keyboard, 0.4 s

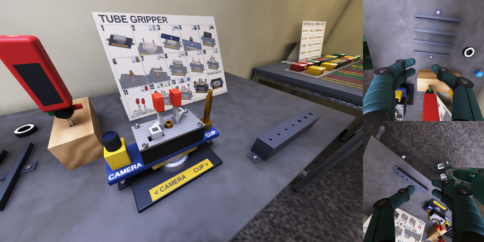R 328 -39 136, 0 100 -1, -31 0 -95, 34, tips 0 -26 145, 12 25 147, -12 25 147. L -328 75 102, 3 100 -3, -55 4 84, 33, tips 0 25 145, 12 -24 146, -12 -25 147. Base. Head 0 38. Camera 237, 0 61 79, 100 0 0

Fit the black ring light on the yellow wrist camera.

R> d1 x1 L> a82 f43 w67 i1 q17 j1
